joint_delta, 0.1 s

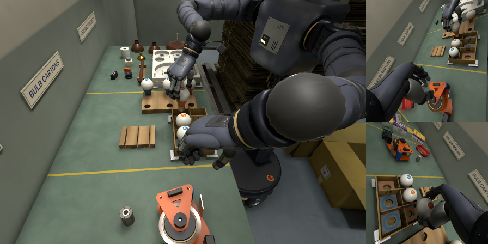R joints 89 13 -88 94 -121 69 -124, 549 90 161, 1 0 -100, 86 50 1, 49, tips 15 14 124, 23 78 125, 6 78 125, -10 43 56, -22 42 51. L joints 89 47 -58 38 99 -95 -66, 629 449 252, 0 0 -100, -50 86 0, 27, tips 15 -26 124, 21 -68 125, 4 -68 125, -13 -68 122, -27 -71 109. Torso joints 700. Camera 774 657 574, -28 -68 -67, -94 35 4

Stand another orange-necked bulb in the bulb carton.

R472508482511459474521485t501518497i499491499m500491498r500500500l500500500 L500500500501500500500499t500500500i500500500m500500500r500500500l500500500
